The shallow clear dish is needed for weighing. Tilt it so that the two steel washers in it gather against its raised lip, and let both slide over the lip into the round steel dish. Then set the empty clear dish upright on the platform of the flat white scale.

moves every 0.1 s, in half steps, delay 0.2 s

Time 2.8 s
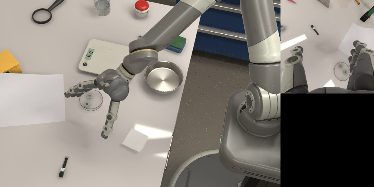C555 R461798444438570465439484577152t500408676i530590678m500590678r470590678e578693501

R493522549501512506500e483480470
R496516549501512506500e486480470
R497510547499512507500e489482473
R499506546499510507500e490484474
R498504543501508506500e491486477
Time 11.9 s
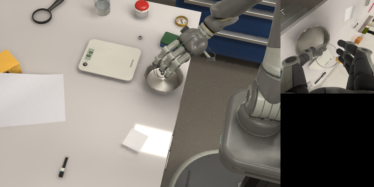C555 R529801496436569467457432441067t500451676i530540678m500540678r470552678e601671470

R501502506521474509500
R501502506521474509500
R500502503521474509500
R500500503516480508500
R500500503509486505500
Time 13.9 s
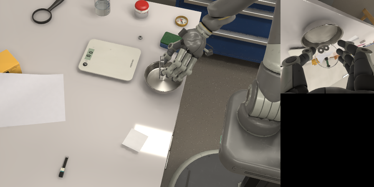C555 R529805498437569464521470407067t500451676i530540678m500540678r470552678e604674478

R497506503510484519500
R497504503506488521500
R500504503502490523500
R502504501500494518500
R500502500498498512500
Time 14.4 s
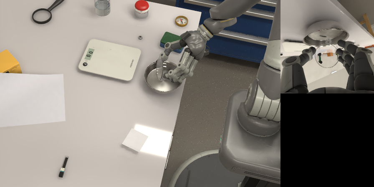C555 R529806499431560460539484409067t500451676i530540678m500540678r470552678e609679486

R498500499498500506500
hold
hold
hold
R501498498497502497500
R501494498494508492500
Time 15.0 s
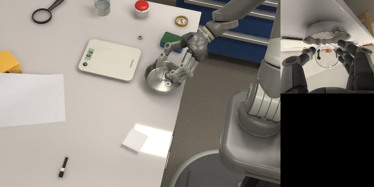C555 R529807499427554458542487410067t500451676i530540678m500540678r470552678e613684492

R500490497489514488500
R498486496484520484500
R496484499481524482500
R493484499483524480500
R490486500481524482500
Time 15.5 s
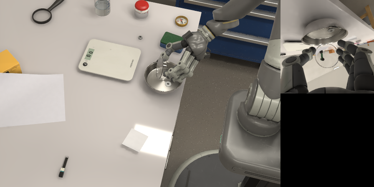C555 R529805499427557461531476408067t500451676i530540678m500540678r470552678e610680487

R486486501483526483500
R486486504483526483500
R483486502482526485500
R482488503482528485500
R481488505482526485500
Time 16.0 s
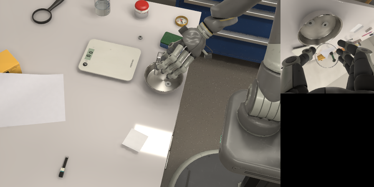C555 R526801499429563468502457410067t500451676i530540678m500540678r470552678e605674477

R478488505480526486500
R476490506480528486500
R475490508482528487500e493494486
R475490508482528487500
R474492510481528489500
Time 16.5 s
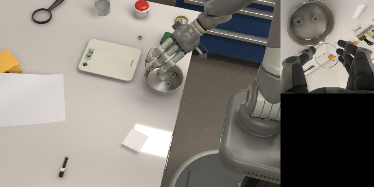C555 R520798501432568474471442423067t500451676i530540678m500540678r470552678e600671470

R471494507482528490500
R472494508482530490500
R472494508481530492500
R471496510480528493500
R470498511480530493500
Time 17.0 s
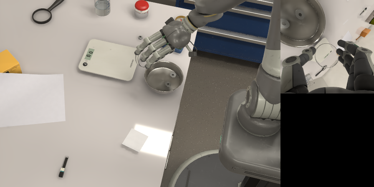C555 R512796503433572480446435447067t500451676i530540678m500540678r470552678e598670468

R470498511480530493500
R471498510480528493500
R471498510481530495500
R471500510480530496500
R471500510480530496500
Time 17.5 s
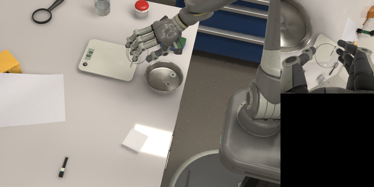C555 R504795506433573485430432478067t500451676i530540678m500540678r470552678e595671469

R471502513480528496500
R473502511480528499500
R474504510480530499500e496508517
R474504510479530501500
R474506512479530501500
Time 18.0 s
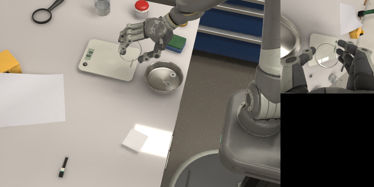C555 R496796509432573489427433513067t500451676i530540678m500540678r470552678e592672472

R475508511479528501500
R478508511479528501500
R480508512479528503500
R480508512479528503500
R481510510478528505500
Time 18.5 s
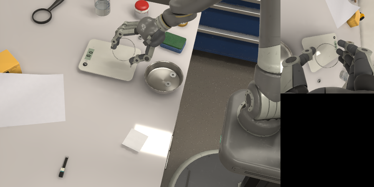C555 R489798513430571494435440547067t500451676i530540678m500540678r470552678e590675477

R481512507478528505500
R482512509478528505500
R485512508478528505500
R488514508476528506500
R488516508476528506500
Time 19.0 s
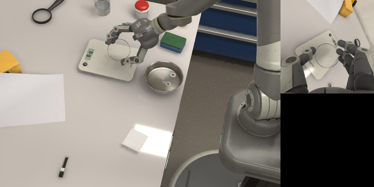C555 R484800515426568498452450572067t500451676i530540678m500540678r470552678e588678484

R490518509476526506500
R491522508478526508500
R494526508481524507500
R495530506482520506500
R495528503488514505500
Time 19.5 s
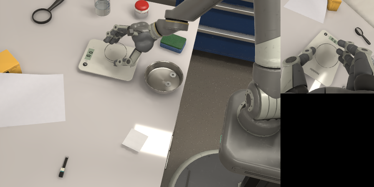C555 R480805518423563503476467592067t500451676i530540678m500540678r470552678e588683491

R497524503495508503500
R500514500
hold
hold
hold
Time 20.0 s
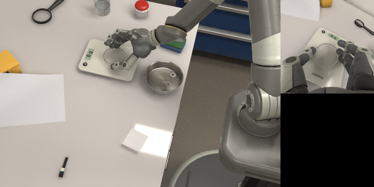C555 R479813519421560506491478597067t500451676i530540678m500540678r470552678e585688497

R500500500498500499500
R500504500
R500508500
R500508500
R500508500
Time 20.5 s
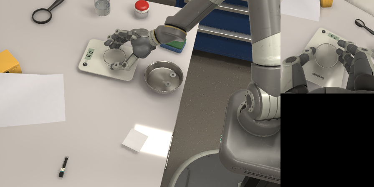C555 R479813519421561506491479597067t500451676i530540678m500540678r470552678e585688497

R500508500
R500510500
R500500500
hold
hold
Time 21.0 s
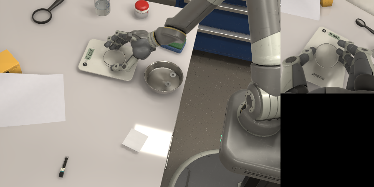C555 R478814519421560506491478597066t500451675i530540678m500540678r470552678e584689498

hold
hold
hold
Rt500506500r500490499
R500498500t500502500r500497500
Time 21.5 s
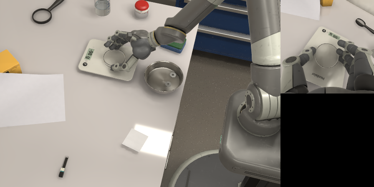C555 R478814519421561506491478597066t500451675i530540678m500540678r470552678e584689498

Rt500499500i500501500m500501500r500501500
Rt500498500i500503500m500503500r500502500
R500498500t500497500i500504500m500504500r500503500
R500496500t500495500i500506500m500506500r500504500
R500492500t500488500i500517500m500517500r500512500
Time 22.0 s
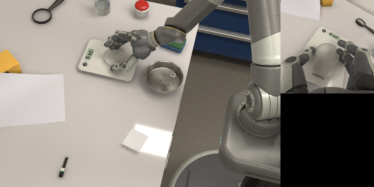C555 R478814519421561506491478597068t500450676i530541678m500541678r470554678e584689498

R500490500t500481500i500524500m500524500r500519500
R500484500t500485500r500514500
R503476500r500505500
R510460498t500496500r500497500
R520446498
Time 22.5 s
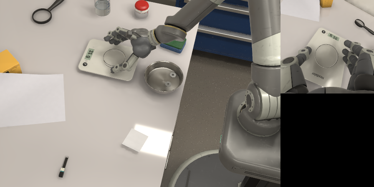C555 R479812519421561506491478597107t500434676i530564678m500564678r470571679e585687496

R528438497
R534440497
R538444498
R542448496
R542454496
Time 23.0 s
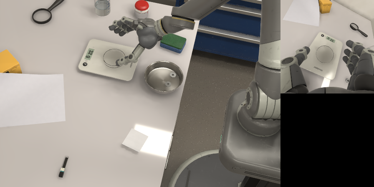C555 R485797519421561507491478597114t500430676i530567678m500567678r470569679e595679486

R538464495
R525476498
R516488500
R507494501
hold
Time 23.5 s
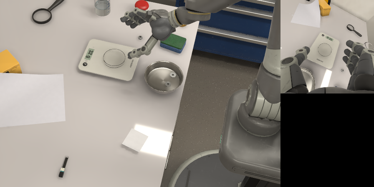C555 R495786517421561506491478597114t500430676i530567678m500567678r470569679e600671469

hold
hold
hold
hold
hold
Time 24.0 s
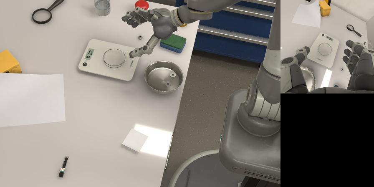C555 R496785518421561506491478597114t500430676i530567678m500567678r470569679e600670468

hold
hold
hold
hold
hold
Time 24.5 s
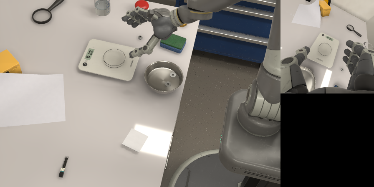C555 R496785518421561506491478597114t500430676i530567678m500567678r470569679e600670468

done
